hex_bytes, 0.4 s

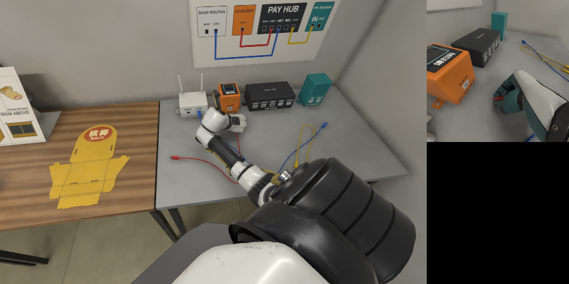R 96 639 598, -8 85 52, 99 0 14, 0, tips 10 37 124, 16 54 126, 7 45 63, -10 43 56, -22 42 51. Base. Head -43 52. Camera 662, 1 79 61, 100 -1 0

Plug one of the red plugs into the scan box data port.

7E27FE8377FD7F980CFF37EA79581C7F68788268018027F780380180880B7FD7FD800800800800800
